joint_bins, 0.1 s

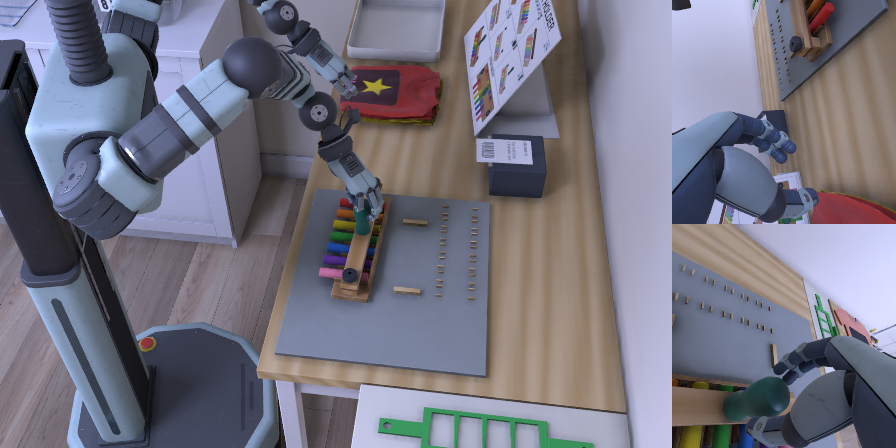R joints 122 -19 48 90 74 -15 61, 482 -32 904, 1 0 -100, 59 -81 0, 44, tips 13 11 105, 20 68 105, 5 68 105, -8 34 55. L joints 154 43 -12 125 -11 8 -111, 480 310 932, 45 27 -85, -50 86 0, 36, tips 13 -15 104, 20 -64 105, 5 -64 105, -8 -34 56. Torso joints 712. Base. Camera 379 -1062 1908, 4 70 -71, 100 -9 -4

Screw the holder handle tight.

138 133 129 136 125 127 121 141 128 128 128 128 128 128 128 128 128 128 128 128 129 128 128 128 128 128 128 114 128 128 128 128 128 128 128 128 128 128 128 128 128 128 128 128
